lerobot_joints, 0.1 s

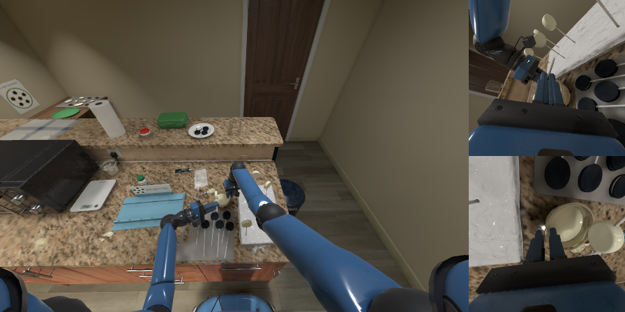R joints -18 43 38 13 -81 -1, 624 16 970, -5 21 -98, -30 93 22, 15. L joints 10 -3 91 79 -71 25, 514 83 1051, 48 -86 -20, -43 -3 -90, 3. Torso joints 845. Base. Camera 113 -2 1775, 72 -1 -69, -2 -100 0
{"right_j1.pos": -18.4, "right_j2.pos": 43.4, "right_j3.pos": 38.3, "right_j4.pos": 12.7, "right_j5.pos": -80.9, "right_j6.pos": -1.2, "right_grip.pos": 16, "left_j1.pos": 10.1, "left_j2.pos": -3.2, "left_j3.pos": 91.0, "left_j4.pos": 78.8, "left_j5.pos": -70.8, "left_j6.pos": 24.8, "left_grip.pos": 4, "t1.pos": 845.0, "forward.pos": 0.0, "left.pos": 0.0, "turn_left.pos": 0.0}

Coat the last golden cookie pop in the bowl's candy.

{"right_j1.pos": -18.4, "right_j2.pos": 43.4, "right_j3.pos": 38.2, "right_j4.pos": 12.7, "right_j5.pos": -80.9, "right_j6.pos": -1.2, "right_grip.pos": 16, "left_j1.pos": 10.1, "left_j2.pos": -3.2, "left_j3.pos": 91.0, "left_j4.pos": 78.8, "left_j5.pos": -70.8, "left_j6.pos": 24.8, "left_grip.pos": 6, "t1.pos": 845.0, "forward.pos": -0.1, "left.pos": 0.1, "turn_left.pos": 0.0}
